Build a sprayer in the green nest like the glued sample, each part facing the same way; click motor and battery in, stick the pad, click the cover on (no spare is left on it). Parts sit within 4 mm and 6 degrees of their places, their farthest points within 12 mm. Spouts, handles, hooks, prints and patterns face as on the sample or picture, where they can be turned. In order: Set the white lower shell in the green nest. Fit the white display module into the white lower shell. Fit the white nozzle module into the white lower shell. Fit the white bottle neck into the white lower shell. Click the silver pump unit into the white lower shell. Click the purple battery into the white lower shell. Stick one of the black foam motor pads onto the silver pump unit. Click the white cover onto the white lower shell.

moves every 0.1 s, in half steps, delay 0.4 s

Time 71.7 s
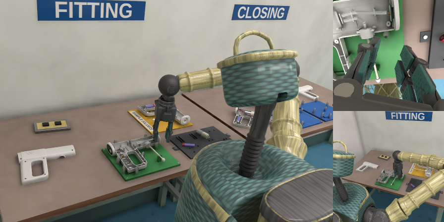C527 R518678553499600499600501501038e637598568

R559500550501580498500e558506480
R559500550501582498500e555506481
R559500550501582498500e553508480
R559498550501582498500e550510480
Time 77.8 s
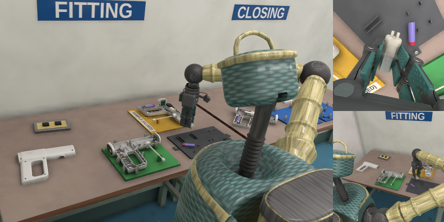C527 R536674578501600500472500404027e655593560

R405498448501458503500e410488515
R408498447501460503500e410490513
R408498447499460502500e407492509
R405500448500460500500e404496507
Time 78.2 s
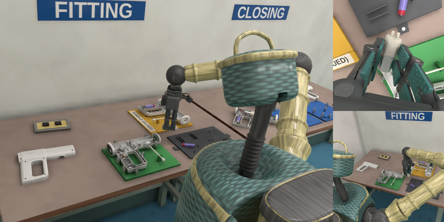C527 R516674567501600500503500400027e636589564

R405500448500460500500e403498504
R411502451499462502500e408502503
R426510460499466502500e424510505
R445520471499474502500e440514505
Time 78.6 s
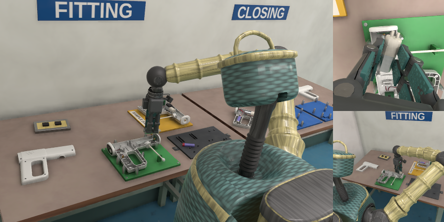C527 R499674557501600500529500404027e615587566

R470532485499482502500e464518507
R490532494e484516507
R501522498502498501500e497510505
Re500502500
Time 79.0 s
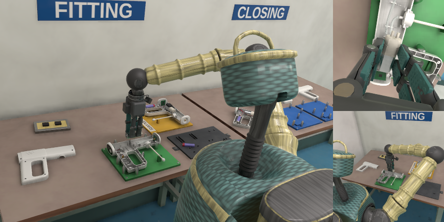C527 R482677547501600499553499415027e598588567

R500498500500500500500
hold
hold
R497502501
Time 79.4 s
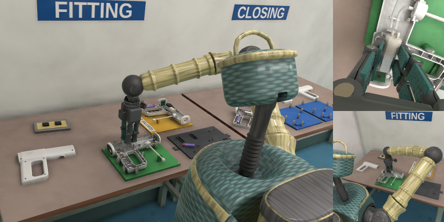C527 R481681547500600500555500417027e596590567

R495506501
R495510501
R499510502
R500510500
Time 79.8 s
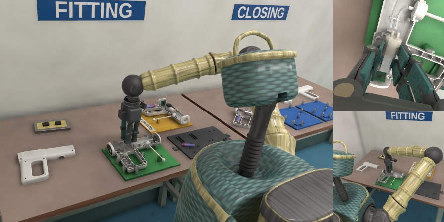C527 R481681547500600500555500417027e595590568

R501512498
R501512498
R500512500
R500510500
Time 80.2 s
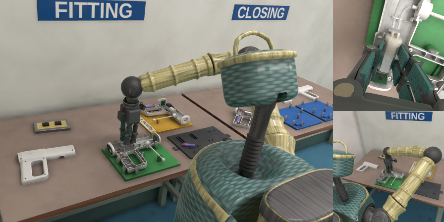C527 R480683547500600500555500417027e594591568

R500510500
R500510500
hold
R500498500
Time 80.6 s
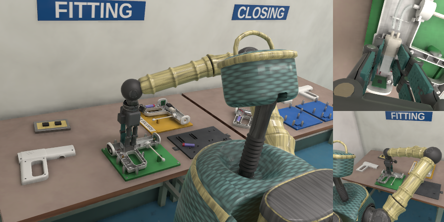C527 R481686547500600500555500417027e594592568

hold
R498500499
hold
hold
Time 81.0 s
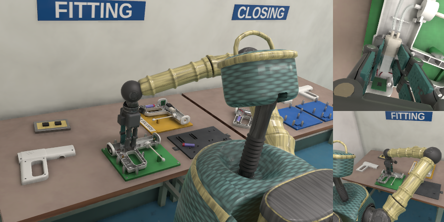C527 R481687547500600500555500417027e594592568

hold
R500500500500500500510
R501500498500500500505
hold
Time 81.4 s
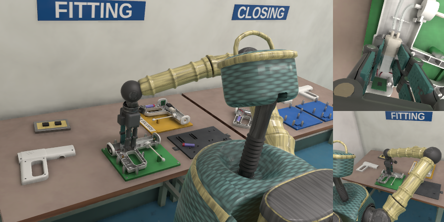C527 R480687547500600500555500417027e593592568

hold
hold
hold
hold
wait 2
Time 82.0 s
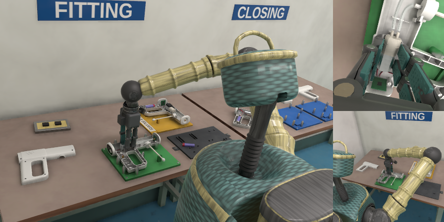C527 R481687547500600500555500417032e593592568

hold
R499502502
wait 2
R500492500
R500482500
R500484500
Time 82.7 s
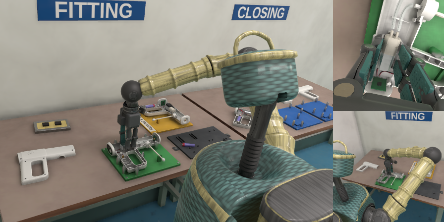C527 R481687547500600500555500417032e593592568

hold
hold
R500500500499500502477
R498498499
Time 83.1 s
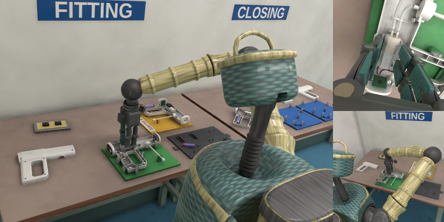C527 R481685547500600500555500417032e594591568

hold
hold
R498506499
R500510500
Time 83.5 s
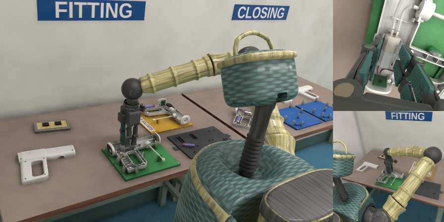C527 R481685547499600499555500417007e595591568

R500512500
R500514500
R500520500
R500526500
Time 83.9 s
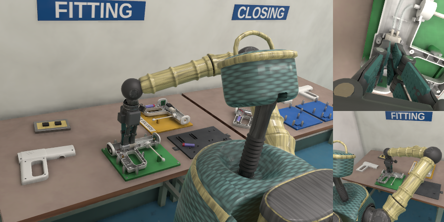C527 R480686547499600499555500417007e594591568

R500528500498500499500
hold
hold
R500534500e497520510
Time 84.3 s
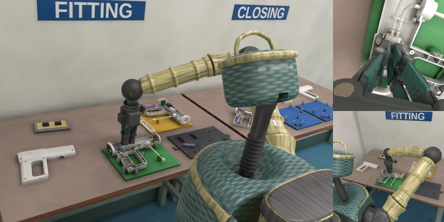C527 R480686547499600500555501417007e594591568

R500540500
hold
hold
R500518500
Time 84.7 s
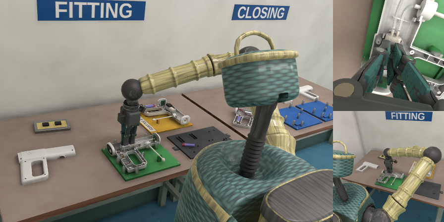C527 R480686547499600500555500416007e594592568

R500498500
R500494500
hold
hold
R500498500
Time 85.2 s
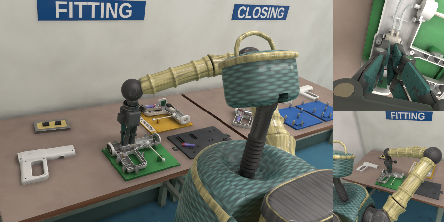C527 R480686548500600500555500416007e594591568

hold
hold
R502484501500500500527e506500501
R508468502500502500500e515492497
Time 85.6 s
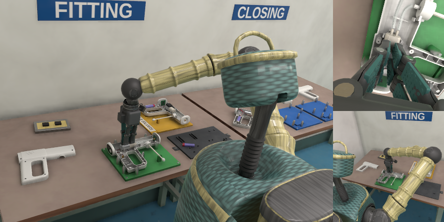C527 R480685548500600499555499417007e594591568

R530466508500508500500e537486496
R555474513500514500500e561488498
R578486521500518500500e579494499
R593496526500520500500e595498499
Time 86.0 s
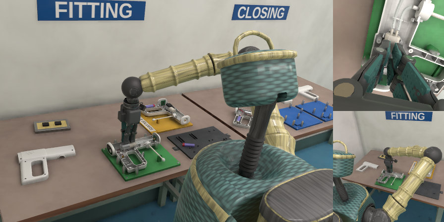C527 R482680548499600499554500416033e596590567

R598500526500520500500e600504498
R600500527501520498500e602506494
R598500526501520498500e600510490
R598502526499522497500e602514487
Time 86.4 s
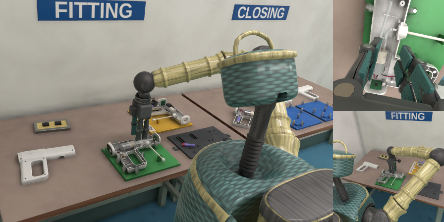C527 R499678553499600499542500409034e613588567

R598502526499522497500e601518484
R600500527501520498500e603522481
R600500527501520498500e602526478
R596500525499522497500e599532476
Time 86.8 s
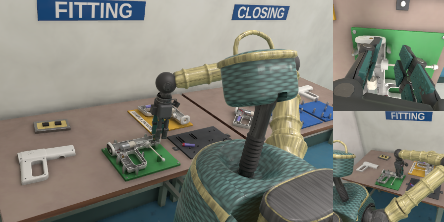C527 R518678558499600500529500404034e635591565

R587502525499520497500e587534476
R573506521501516498500e572532479
R546512512501510498500
R522516506501506498500
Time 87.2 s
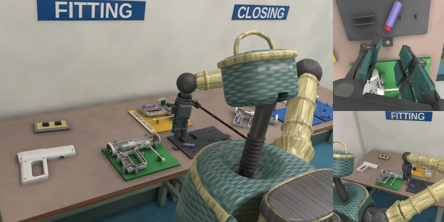C527 R539678564499600500514500401034e658597561

hold
R500502500
hold
hold
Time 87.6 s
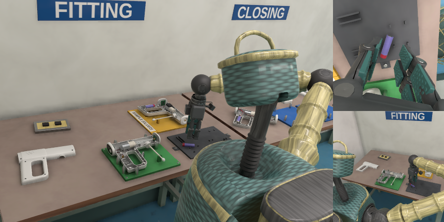C527 R550681567499600500505500400034e669602557

R497518501499502497495
R497534501
R497542501
R499540502
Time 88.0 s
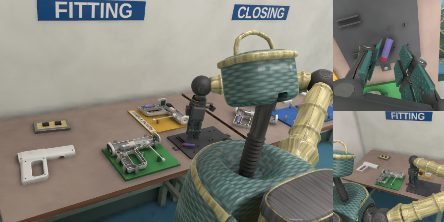C527 R550681567499600500505500400034e669602557

R500532500e498516508
R498522499
R498512499
hold
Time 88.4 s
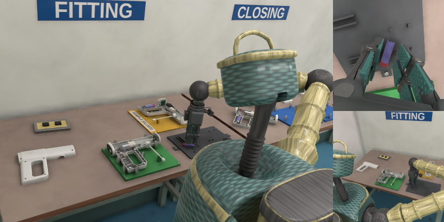C527 R550690568501600500504500400029e667604559

hold
R500490500
R500476500
R498460499
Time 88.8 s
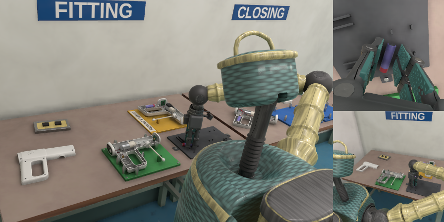C527 R550692568501600500504500400029e667605560

R499454497
R499460497
R500472500
R500486500
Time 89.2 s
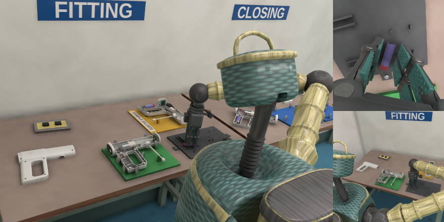C527 R550686568500600500504500400029e667604559

hold
hold
R498500499500500500505
hold
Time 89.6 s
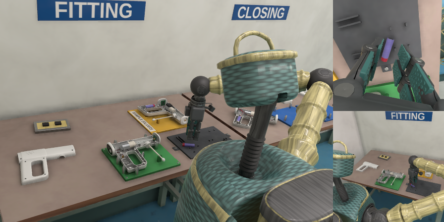C527 R550681568500600500504500400029e668601557

hold
hold
hold
hold
R504516500500500500495e507516504
